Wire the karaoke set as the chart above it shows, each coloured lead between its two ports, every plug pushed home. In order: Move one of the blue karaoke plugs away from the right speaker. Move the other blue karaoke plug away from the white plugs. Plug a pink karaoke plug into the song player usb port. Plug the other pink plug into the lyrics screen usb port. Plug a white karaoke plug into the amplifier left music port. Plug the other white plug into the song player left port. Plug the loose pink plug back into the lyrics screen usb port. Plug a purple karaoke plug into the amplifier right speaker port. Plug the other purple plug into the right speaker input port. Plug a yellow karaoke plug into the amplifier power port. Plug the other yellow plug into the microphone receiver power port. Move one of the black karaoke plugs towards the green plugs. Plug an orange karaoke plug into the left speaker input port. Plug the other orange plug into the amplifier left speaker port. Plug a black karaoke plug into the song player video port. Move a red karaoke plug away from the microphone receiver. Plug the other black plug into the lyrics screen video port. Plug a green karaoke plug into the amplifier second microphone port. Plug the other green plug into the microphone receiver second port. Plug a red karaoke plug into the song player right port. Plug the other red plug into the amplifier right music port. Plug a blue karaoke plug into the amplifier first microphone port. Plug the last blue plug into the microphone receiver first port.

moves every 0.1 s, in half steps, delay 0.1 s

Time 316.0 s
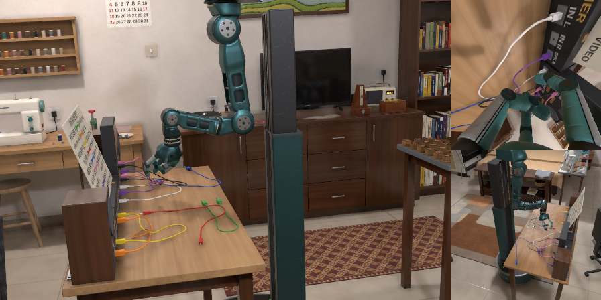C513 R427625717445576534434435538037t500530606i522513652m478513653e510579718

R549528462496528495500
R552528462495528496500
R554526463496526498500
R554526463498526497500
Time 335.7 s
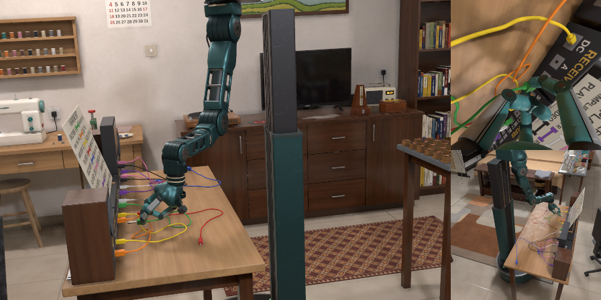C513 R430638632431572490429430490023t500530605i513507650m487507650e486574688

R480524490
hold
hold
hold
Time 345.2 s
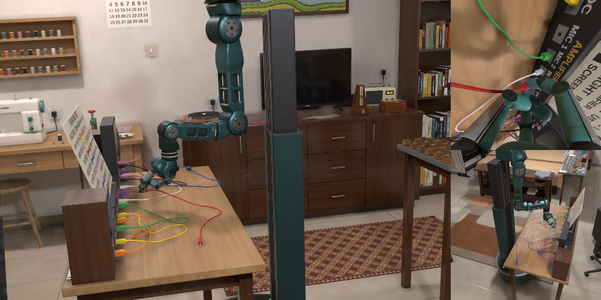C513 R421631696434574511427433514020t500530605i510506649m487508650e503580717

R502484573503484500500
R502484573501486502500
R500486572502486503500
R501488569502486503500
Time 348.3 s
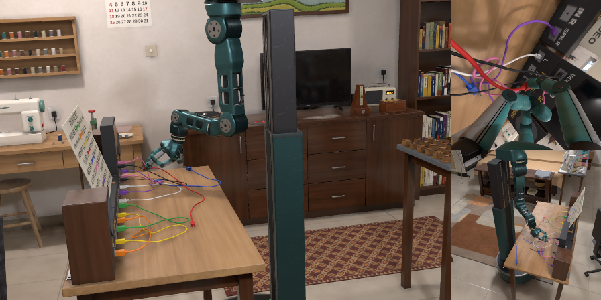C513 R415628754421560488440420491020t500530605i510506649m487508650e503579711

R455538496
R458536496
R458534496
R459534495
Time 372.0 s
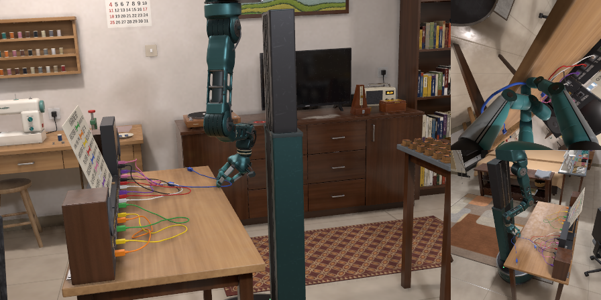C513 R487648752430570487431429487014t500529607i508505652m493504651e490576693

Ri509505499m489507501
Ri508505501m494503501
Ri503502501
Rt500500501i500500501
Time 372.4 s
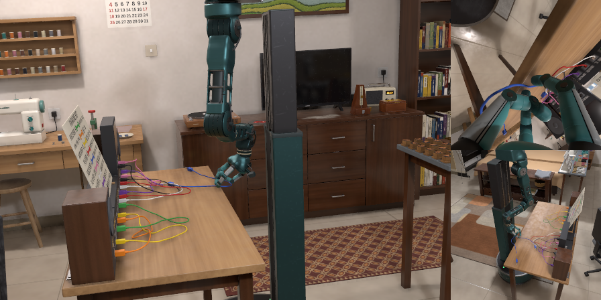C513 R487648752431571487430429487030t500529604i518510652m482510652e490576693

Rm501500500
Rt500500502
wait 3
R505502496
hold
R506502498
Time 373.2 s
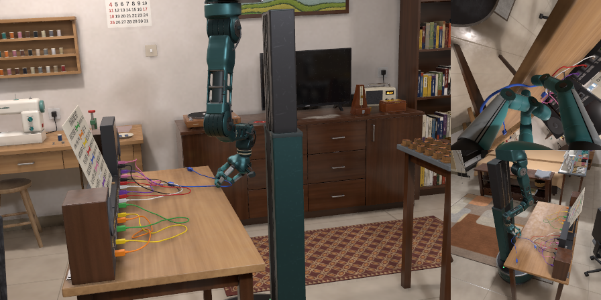C513 R487648752431571487430429487029t500529607i517510652m483510653e490576693

R505502496
hold
R504502495
R504498495
R504482495
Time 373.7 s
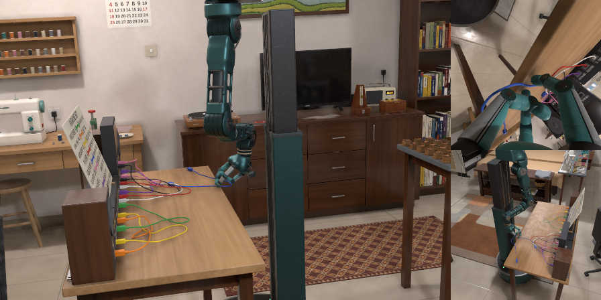C513 R487648752431571487430429487029t500529607i517510652m483510653e490576693

R504464495
R502456496
R502462496
R502478496
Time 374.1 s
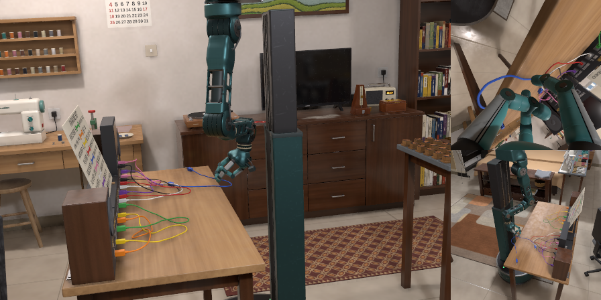C513 R487641752431571487430430487029t500529607i517510652m483510653e489576692

hold
R504502495
hold
R500504497500498500500
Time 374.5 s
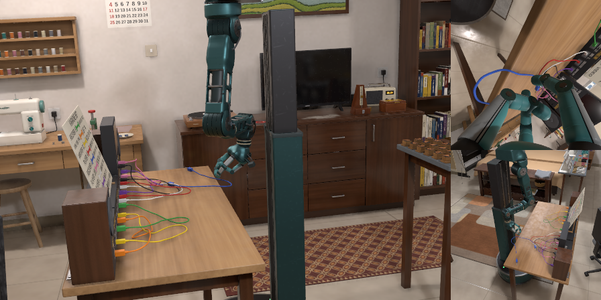C513 R487638752431571487430429487029t500529607i517510652m483510653e489576691

R483508497502490499500
R466514498502478496500
R455518496502472496500
R452518498502470496500
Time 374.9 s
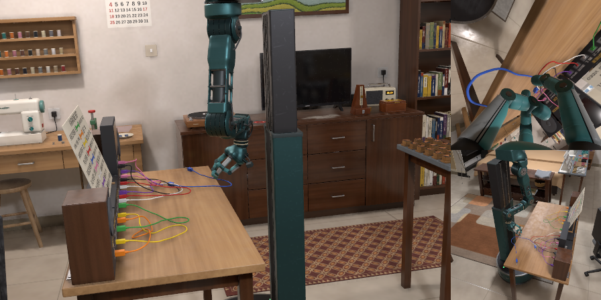C513 R484639752433572482430431482029t500529607i517510652m483510653e492576690

R452520498502474496500
R456522498503478498500
R466522495502486499500
R478522494500492500500
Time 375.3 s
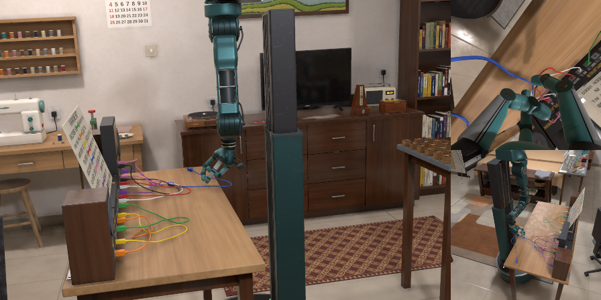C513 R474643752440574470433433467029t500529607i517510652m483510653e500577692

R485522496
R489522495
R494514495
hold
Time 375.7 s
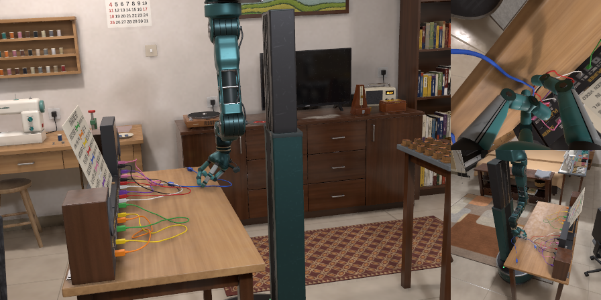C513 R470647751441574468434433465029t500529607i517510652m483510653e502577694

hold
hold
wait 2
R498504497
R496504498
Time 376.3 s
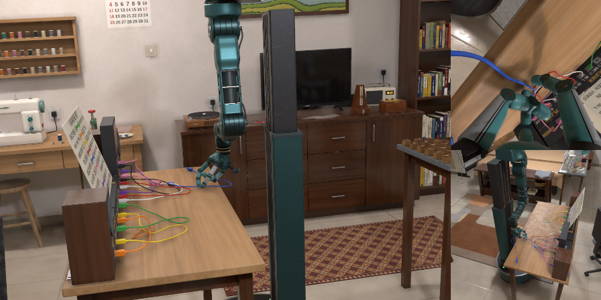C513 R470647751441574468434433465029t500529607i517510652m483510653e502577694

hold
hold
hold
hold
Ri489494499m511494499
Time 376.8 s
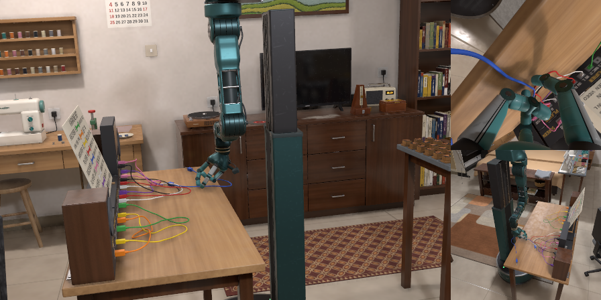C513 R469648751441574468435433465029t500529607i517510652m483510653e503577694

hold
Ri490494499m510494499
Ri495497499m505497499
hold
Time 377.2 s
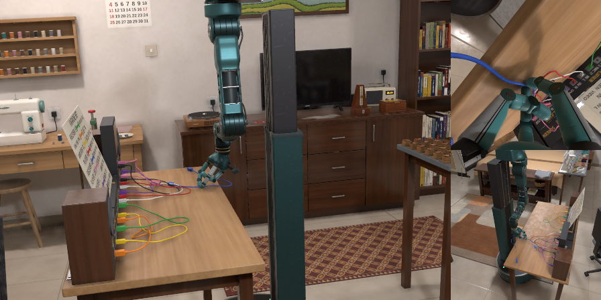C513 R469648751441574468435433465016t500529607i508505653m491505653e503577694

hold
Rt500500499
Rt500500498
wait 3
Rt500500501
R502502496t500500502
R508492497
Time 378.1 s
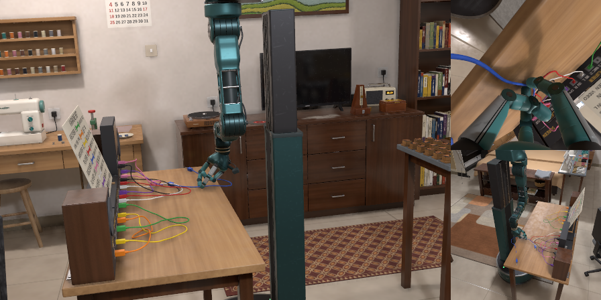C513 R470648751441574468435433465016t500529605i508505653m491505653e503577694

R513480498
R514476499
R517476500t500500498
R520480500
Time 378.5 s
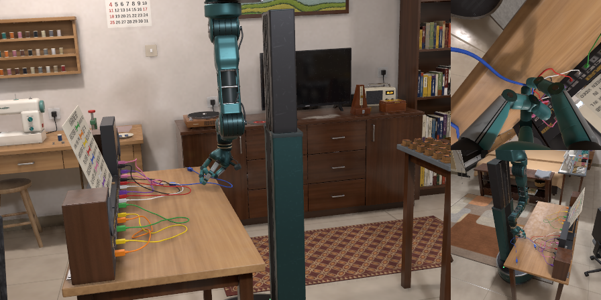C513 R472643752441574468434433465016t500529607i508505653m491505653e502577693

R524484499
R527486500
R530490500t500500501
R532492499
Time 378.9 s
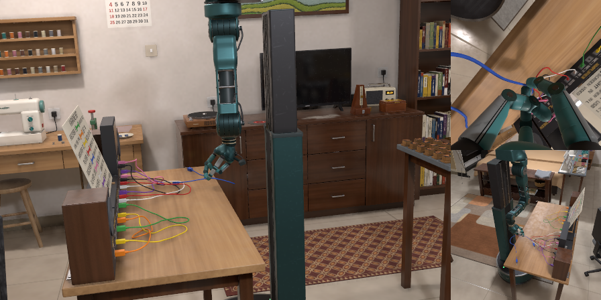C513 R477639752441574468434433465016t500529605i508505653m491505653e499577693

R532492499t500500502
R530492500t500500501
R528492501
R519496499
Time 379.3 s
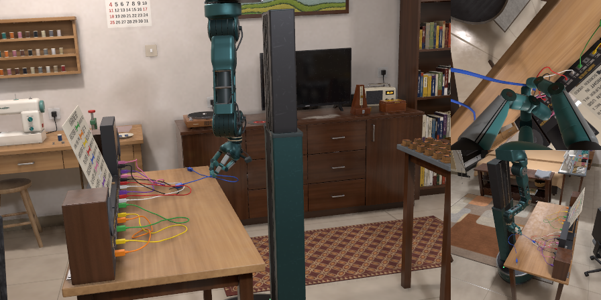C513 R483637753441574468435433465016t500529607i508505653m491505653e496577694

Rt500500499
Rt500500498
hold
hold
Rt500500501
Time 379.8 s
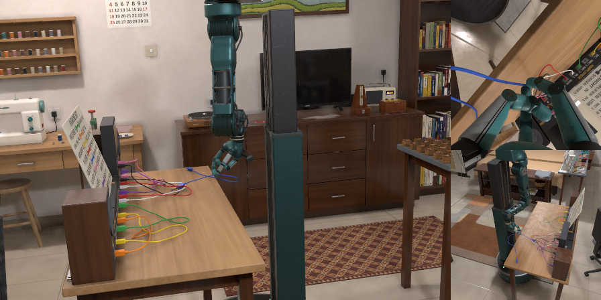C513 R485636753441574468434433465016t500529605i508505653m491505653e496577694

hold
R505502496t500500502
hold
hold
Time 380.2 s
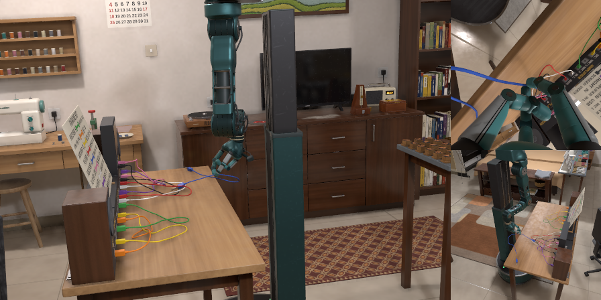C513 R485636753441574468434433465016t500530606i508505653m491505653e496577694

hold
Rt500500498
R495502496
R484496495500500503500
R474492495
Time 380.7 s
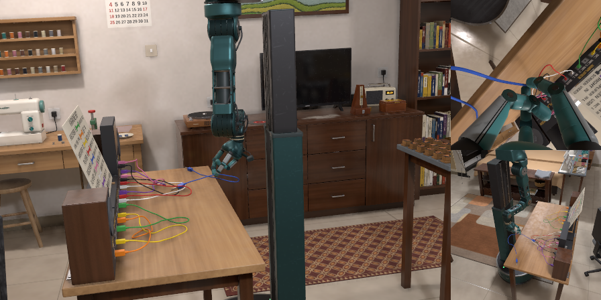C513 R485636753441574468434433465016t500529606i508505653m491505653e496577694

R469490495498500504500t500500501
R469488495496500505500
R469486495498500507500
R469484495498500507500t500500501
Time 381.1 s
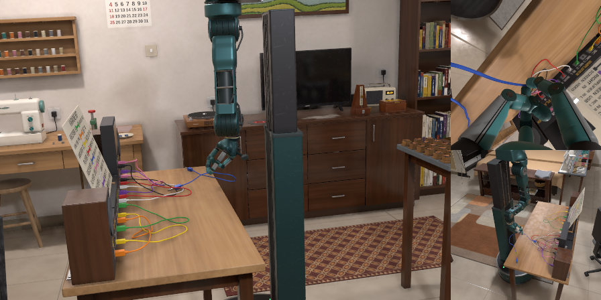C513 R478633753439572467436431466016t500530606i508505653m491505653e498577694

R470482497498500507500
R472478499496500508500
R470478497496500508500t500500499
R472478496496500508500t500500498
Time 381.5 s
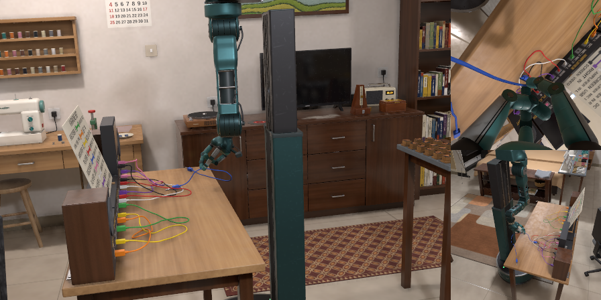C513 R472629753436569466439427468016t500529607i508505653m491505653e500577695

R475478496496500508500
R479476498496500508500
R483476497496500508500t500500501
R488476497497500510500
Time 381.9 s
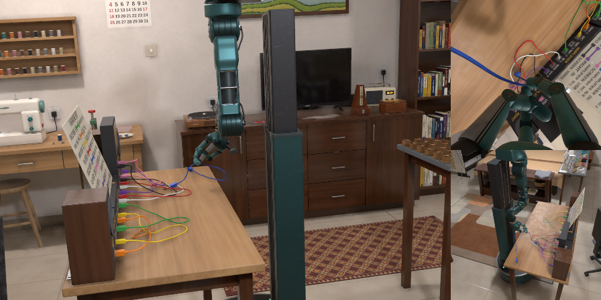C513 R466623753433564464443423470016t500530605i508505653m491505653e501578697

R490476497495500511500t500500502
R492476499494500509500
R492476499496500508500
R493482498498500507500
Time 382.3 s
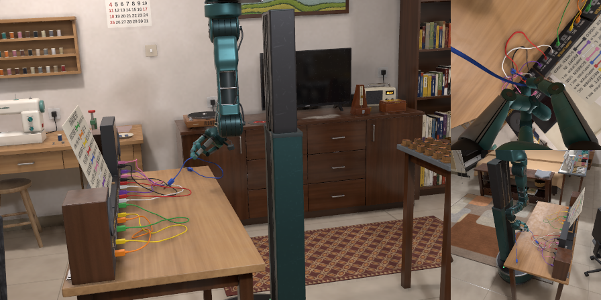C513 R464617753428558462449419472016t500530607i508505653m491505653e500578699

Rt500500498
hold
hold
hold
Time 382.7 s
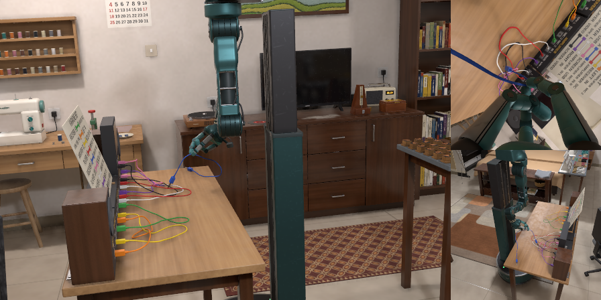C513 R463614753427556461451417473016t500530605i508505653m491505653e500578700

Rt500500501
R498504497
hold
Rt500500501
hold
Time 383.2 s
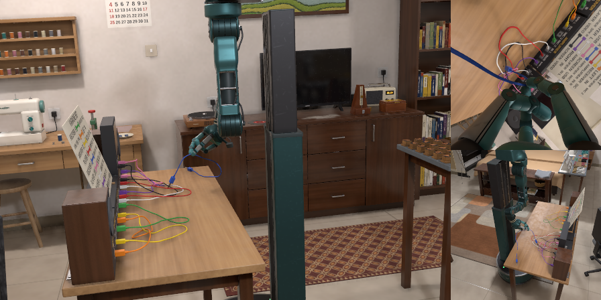C513 R462614753427556461451417473016t500530606i508505653m491505653e500578700

hold
R513506511502500496500t500500499
R525508524502500493500t500499498
R530510535504500492500
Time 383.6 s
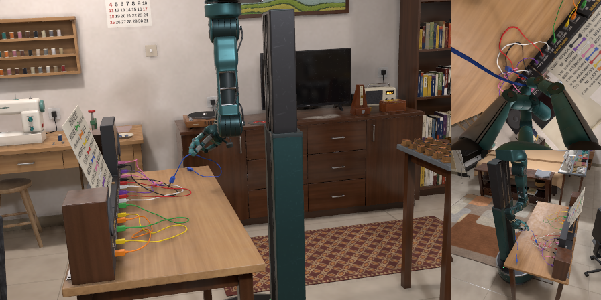C513 R462614754427556461451417473016t500530607i508505653m491505653e500578700

R528512541504500492500
R519518553506500491500
R511522559506500491500t500501501
R505524564506500491500t500501502
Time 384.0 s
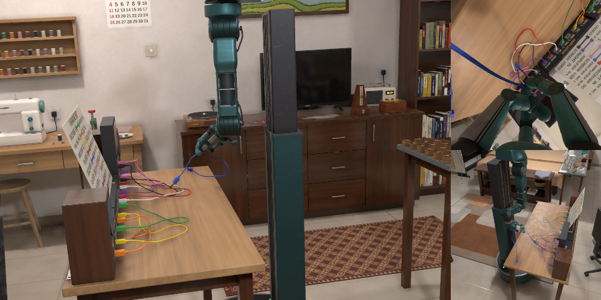C513 R469617764431562463446421471015t500529605i508505653m491505653e499579709

R501524566506500491500
R500526567506500491500
R499528563504502492500
R500530557504502492500t500500499
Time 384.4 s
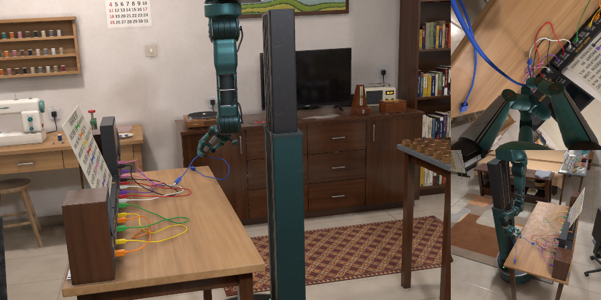C513 R469621777434567464441425468016t500530607i508505653m491505653e499579721

R499532550504500492500t500499498
R499534546507500492500
R498536541507500492500
R498536541505502494500
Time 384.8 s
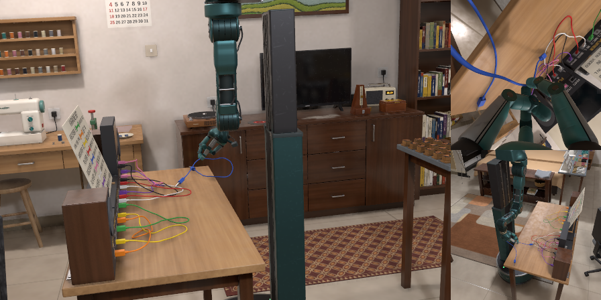C513 R469628791438571467437430466016t500529605i508505653m491505653e498578732

R498536541504502492500t500501501
R498536538504500492500t500501502
R498534534504500495500
R499530528504500495500
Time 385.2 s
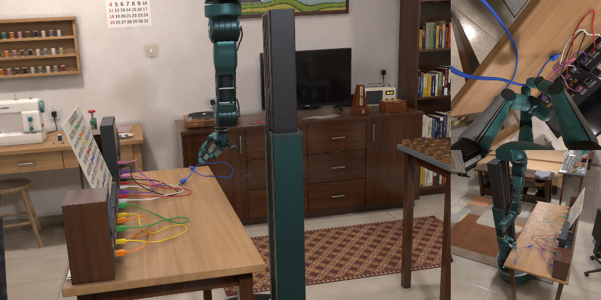C513 R469636800442575468434434465016t500529606i508505653m491505653e497576740

R499526526504500495500
R498522524505500496500t500500498
R498518521506502498500
R497516520508502497500
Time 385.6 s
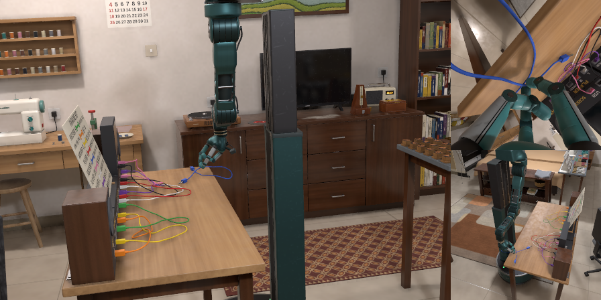C513 R468642807444577470432436463016t500530606i508505653m491505653e496573747

R497514520
R499506513t500500501
R500496507504500499500
Rt500500502
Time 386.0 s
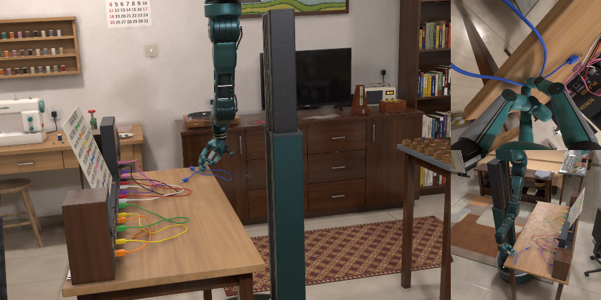C513 R468646810445578471431438463016t500530605i508505653m491505653e495572751

hold
hold
hold
R497484510t500500498
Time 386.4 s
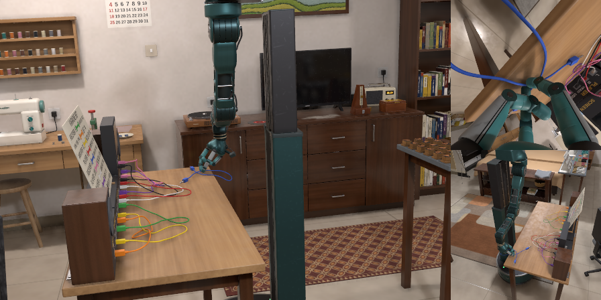C513 R468647810446579471431438463016t500530607i508505653m491505653e495572751

R498482511
hold
hold
Rt500500501
hold
